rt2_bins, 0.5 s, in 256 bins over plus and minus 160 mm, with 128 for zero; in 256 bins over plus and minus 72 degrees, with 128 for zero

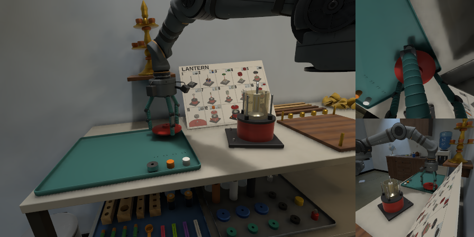R 678 -198 35, 1 -1 -100, 82 -57 1, 118. Base. Camera 254 328 286, 55 -78 -30, -83 -55 -7

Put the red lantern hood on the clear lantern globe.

0 65 104 179 129 128 128 34 128 128 128
